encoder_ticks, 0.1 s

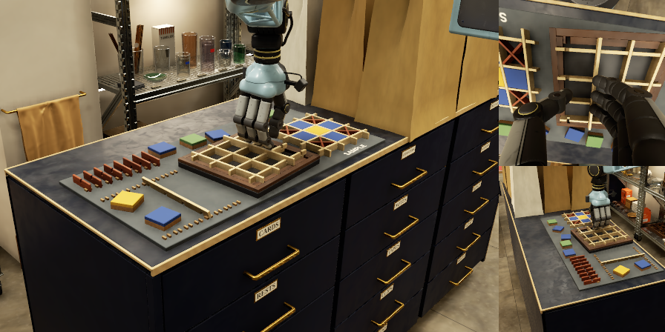R joints -54 99 -68 108 105 70 -149, 646 16 78, 0 -4 -100, -2 100 -4, 32, tips 0 -29 176, 30 27 178, 0 27 178, -30 27 178. Torso joints 862. Base. Camera -117 997 574, 58 -70 -42, -76 -65 2
1433,3171,1279,3276,3239,2842,352,32,0,-29,176,30,27,178,0,27,178,-30,27,178,862,0,0,2048

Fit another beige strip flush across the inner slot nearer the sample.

1435,3174,1283,3270,3243,2838,353,32,0,-29,176,30,26,178,0,26,178,-30,26,178,862,0,0,2048
